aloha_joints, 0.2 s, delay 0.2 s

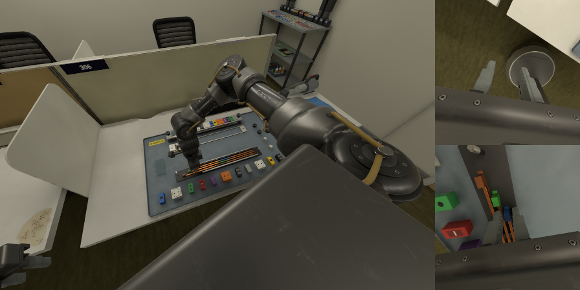R joints 87 18 -124 100 -56 -8 -83, 466 -160 30, 0 0 -100, 96 -28 0, 18. L joints 118 55 -129 139 -68 -1 169, 360 350 207, 0 0 -100, 0 -100 0, 42. Torso joints 739. Base. Head -36 53. Camera 110 -44 687, 49 -36 -80, -59 -81 0
[2.068, 0.956, -2.256, 2.427, -1.185, -0.013, 2.944, 0.38, 1.523, 0.306, -2.171, 1.753, -0.970, -0.147, -1.448, 0.16, 0.739, 0.000, 0.000, 0.000, -0.631, 0.922]

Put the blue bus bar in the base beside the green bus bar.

[2.068, 0.957, -2.256, 2.428, -1.185, -0.013, 2.945, 0.38, 1.545, 0.310, -2.162, 1.776, -0.987, -0.137, -1.430, 0.18, 0.739, 0.000, 0.000, 0.000, -0.630, 0.922]
